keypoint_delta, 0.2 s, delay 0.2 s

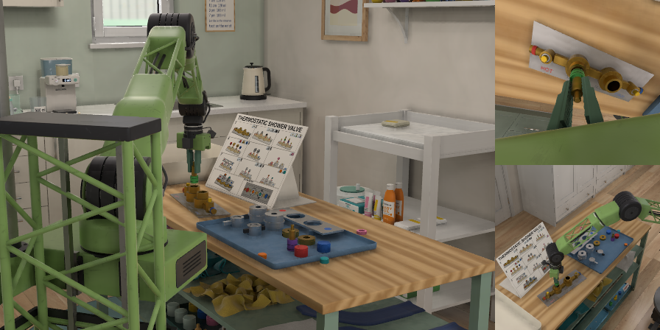R -183 528 2433, 0 100 0, 85 0 -52, 17. Base. Camera 628, 0 20 98, 100 0 0

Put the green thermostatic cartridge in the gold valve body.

R500507500507500496494500504 B500500500
